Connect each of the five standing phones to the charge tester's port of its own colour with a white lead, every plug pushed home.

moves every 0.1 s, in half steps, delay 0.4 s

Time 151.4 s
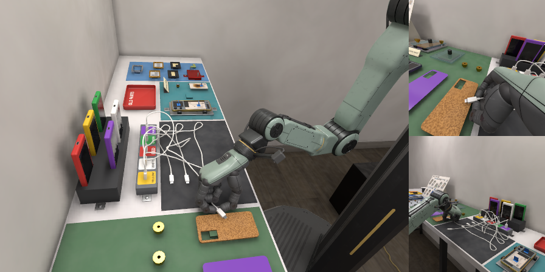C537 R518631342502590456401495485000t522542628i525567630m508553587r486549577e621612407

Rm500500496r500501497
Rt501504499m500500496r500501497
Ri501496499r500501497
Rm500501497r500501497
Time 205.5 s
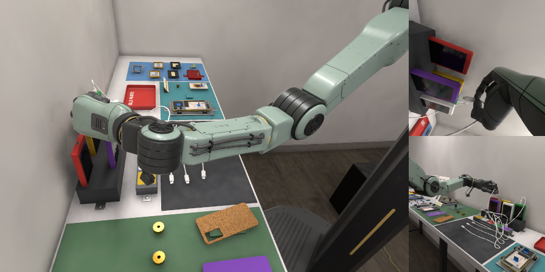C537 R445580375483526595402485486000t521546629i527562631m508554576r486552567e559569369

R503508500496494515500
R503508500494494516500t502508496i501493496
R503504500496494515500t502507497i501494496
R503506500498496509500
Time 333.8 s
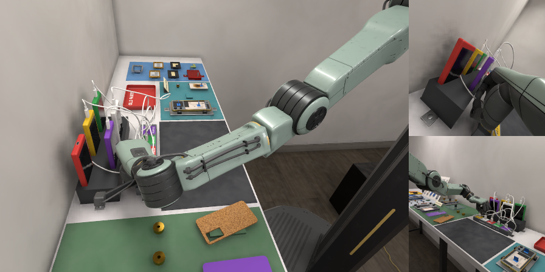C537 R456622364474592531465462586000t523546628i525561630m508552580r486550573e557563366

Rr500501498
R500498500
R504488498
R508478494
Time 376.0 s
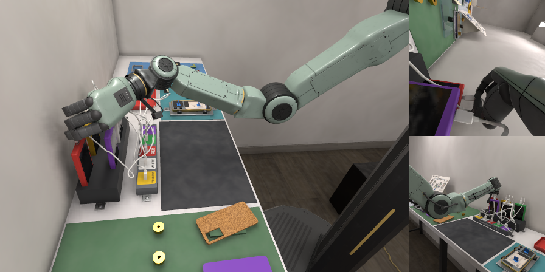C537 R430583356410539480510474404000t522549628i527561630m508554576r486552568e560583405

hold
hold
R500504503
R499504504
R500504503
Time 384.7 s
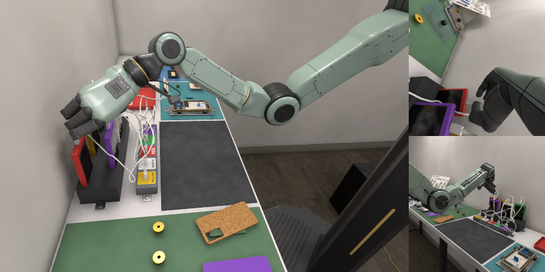C537 R437583358430571506477486404004t522539629i524573631m508552590r487548580e558580399

R505478504
R511464512499498502500
R518450522498492506500
R522452536499480514500
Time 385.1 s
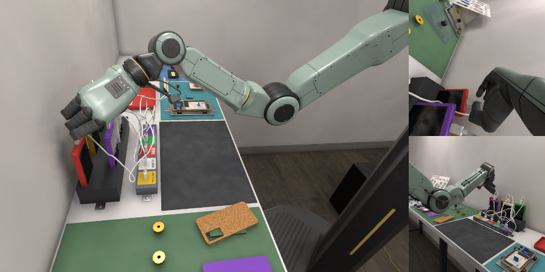C537 R438583358430571506477486404005t522539629i524574631m508552590r487548580e558580399

R525466549500464526500
R519492552499454533500
R512518546497454532500
R506538536497462526500
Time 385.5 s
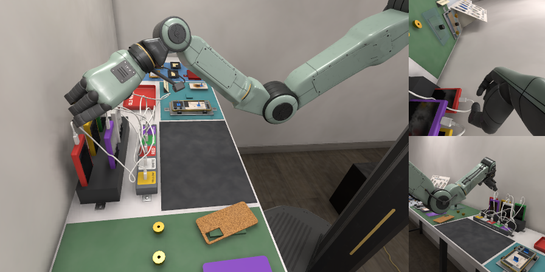C537 R441573362426567500485484402009t522536629i524577631m508552590r487548580e558580402

R499552523497480516500
R495554512
R497542503
R499526502
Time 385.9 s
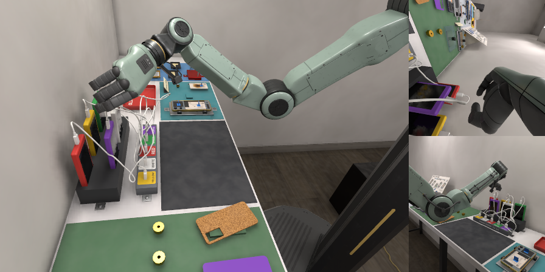C537 R444575371416549474520484403009t522536629i524577631m508552590r487548580e560584413

R500512500
Rm499500500
hold
hold
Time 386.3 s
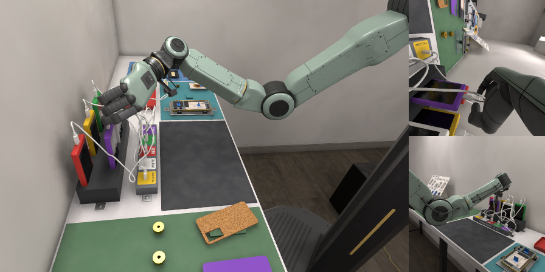C537 R443584373416546472523484404009t522536629i524577631m508552590r487548580e563586415

hold
R499500502t500503500i500496500
Rt500504500i500495500
Ri500495500
R498500499t500502500i501494500
Ri501494500
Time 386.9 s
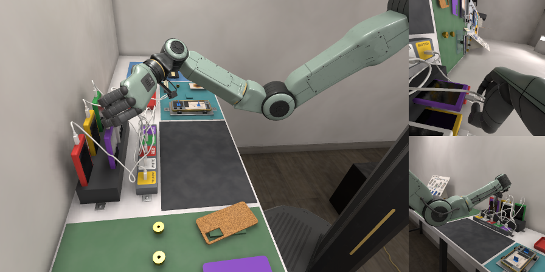C537 R443585373416547472523484404008t522537629i524577631m507552590r487548580e563586415

R500500500t500502500i501494500
Rt500503500i501494500
Rt500504499i501494499
Rt500505500i500494499
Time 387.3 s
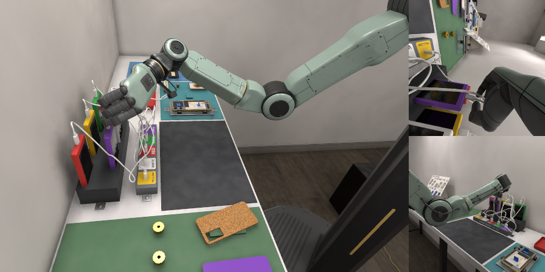C537 R443585373416547472523484404002t522540629i524570631m507552590r487548580e562586414

Rt500505500i500500499
hold
Rt500502498i500497498r500500499
Rt501503497i501493497m501500497r500500497
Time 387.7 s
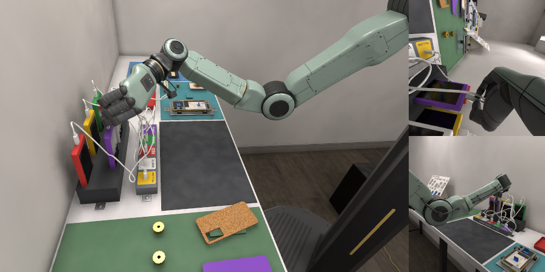C537 R443585373416546472523484404000t522543629i526564631m507552590r487548580e563586415

Rt501502498m501499496r500500496
Ri501495498m500500496r500500496
Rt500503499m500500496r500500496
Rm500500496r500500497
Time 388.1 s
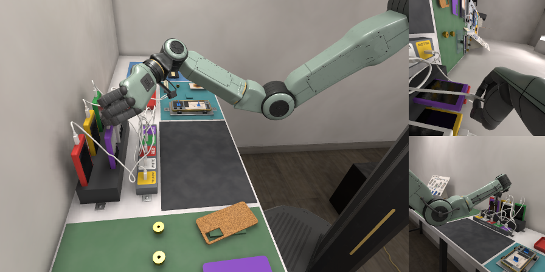C537 R443585373416547472523484404000t522545629i525564631m507552590r487548580e563586415

Rt500504498i501496498m500500496r500500497
Rt500506497i501494497m500500496r500501497
R500502500i501493496m500500496r500501497
R501502498t500507497i501492496m500500496r500501497
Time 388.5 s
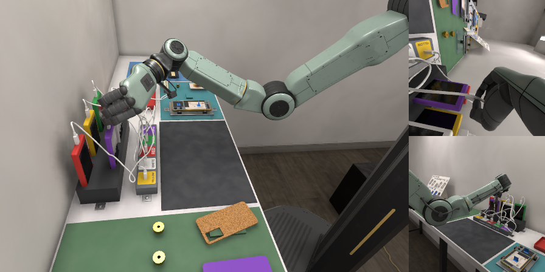C537 R443585373416547472523484404000t523545629i525562631m508552585r487548574e563586415

R501504498t501508496
R500504497t501509496i502492495m500501498r500501498
R500506497t501510495i502491494m500501498
R500508497t501511495i502490494m500501498r500502499
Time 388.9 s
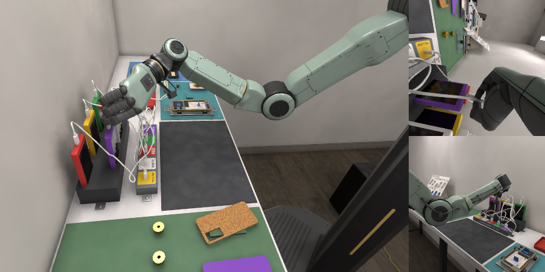C537 R443585372416546472523484404000t523545628i525562630m508552580r487549571e563586414

R500510497t501512494i501488493m500501499
Rr500501499
hold
hold
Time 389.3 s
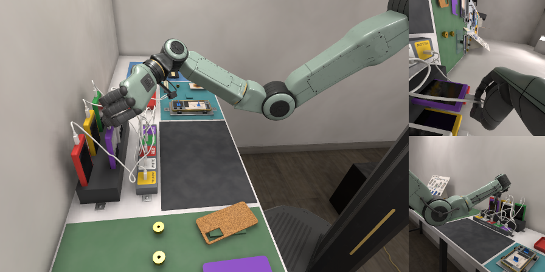C537 R443585372416546472523484404000t523547628i527561629m508553577r486550568e563586414

R500512500
R500516500
R500518500
R498520499
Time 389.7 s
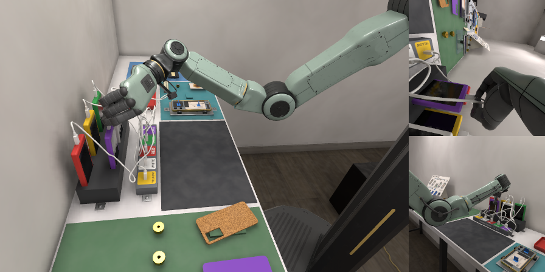C537 R443585372416546472523484404000t522547628i526560629m508554576r486552567e563586414

R498522499
hold
R498522499501498498500
hold
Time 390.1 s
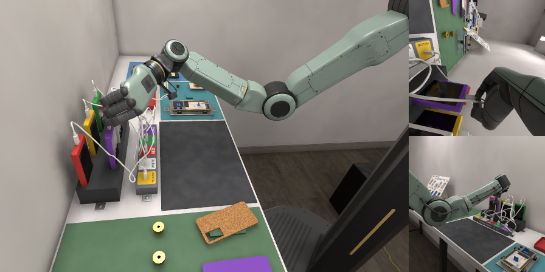C537 R443585372416546472523484404000t522547628i526561629m508554576r486552567e563586414

hold
hold
hold
R500516497
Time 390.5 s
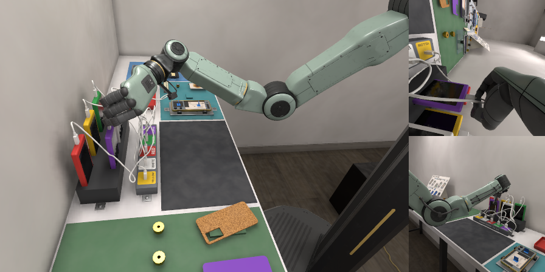C537 R443585372416546472524484404000t522547628i526561629m508554576r486552567e563586414

R498510499
R498506499
R498504499
R500502500
hold
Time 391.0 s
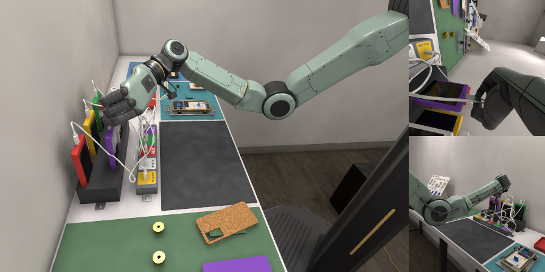C537 R443585372416547472524484404000t522547628i526560629m508554576r486552567e562586414

hold
hold
R500500500t501506496i501495496m500500502r500499503
Rt500497499i499507499m500499504r500497507
R500498500t500490501i498515501m500499511r500498507
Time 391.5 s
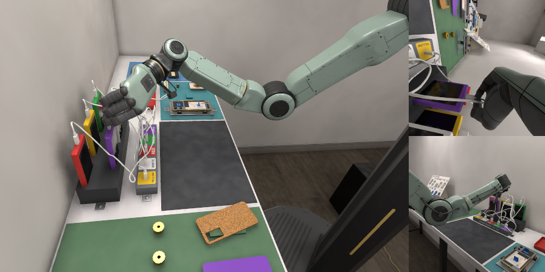C537 R443585372416547472524484404000t522547628i526560629m508554576r486552567e562586414

Rt500488502i498516502m500499511r500499507
R501496498t500490502i498512502r500499506
Rt500496501i499504501r500499505
Rt500499500i500499500m500500502
Rt500501500i500498500
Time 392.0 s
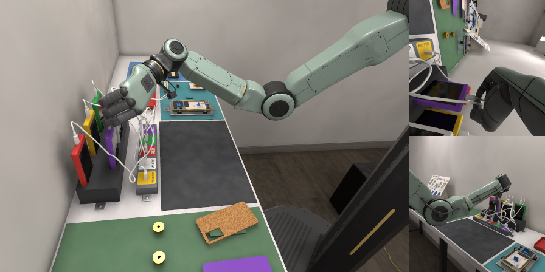C537 R443585372416547472524484404004t522539628i524573630m508553586r487549575e562586414

hold
R500496500
R502484501
R504468501
R516448500
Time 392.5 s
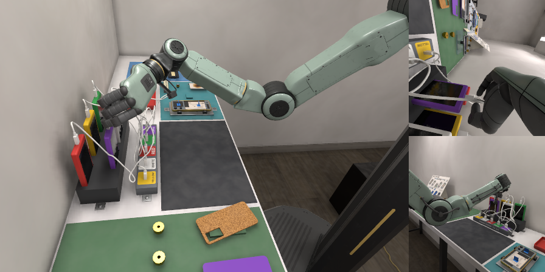C537 R443584372416547472524484404010t522536629i523576631m508553590r487548580e563586414

R528434497500502500500
R544440490500510500500
R558454483500516500500
R567466475500522500500
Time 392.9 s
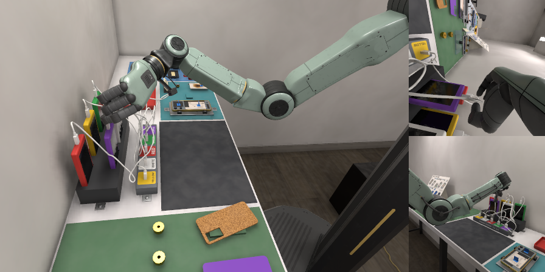C537 R444579372416547472524484404009t522536629i523576631m508553590r487548580e562585414

R575480468500526500500
R582492466500528500500
R589500464499528502500
R591506461499524502500
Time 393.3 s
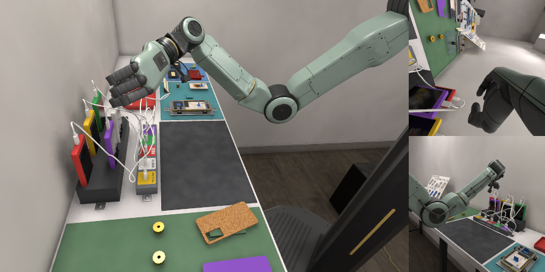C537 R455567370414547479515484402009t522536629i523576631m508553590r487548580e569591411

R587512463500518500500
R575514468500514500500
R555514478
R535512485
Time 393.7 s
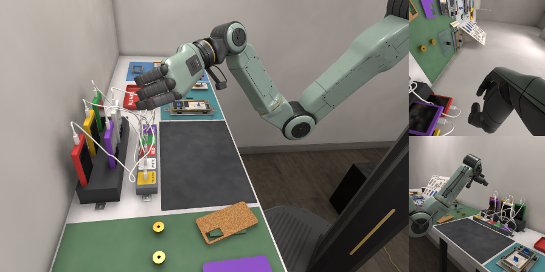C537 R473566363411546498494484401009t522536629i523576631m508553590r487548580e586601403

R516508493
hold
hold
hold
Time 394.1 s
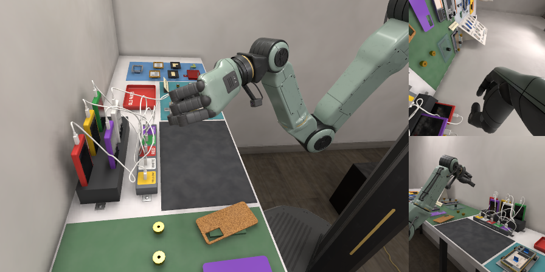C537 R488569357411546505486484402009t522536629i523576631m508553590r487548580e597606401

hold
hold
hold
hold
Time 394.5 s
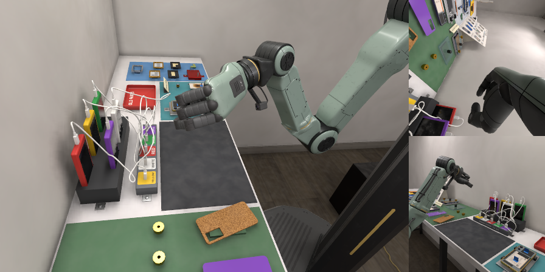C537 R489569356412546505486484402009t522536629i523576631m508553590r487548580e598606401

hold
hold
hold
hold
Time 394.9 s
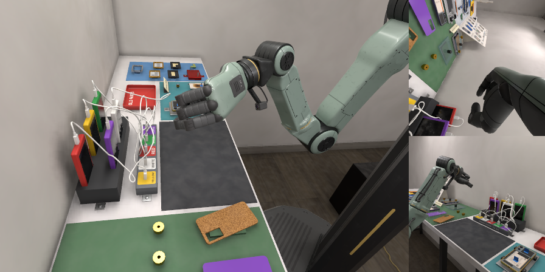C537 R489569356412546505486484402009t522536629i523576631m508553590r487548580e597606401

hold
hold
hold
hold
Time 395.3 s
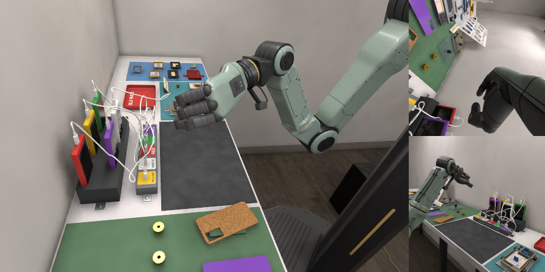C537 R489569356412546505486484402009t522536629i523576631m508553590r487548580e597606401

done
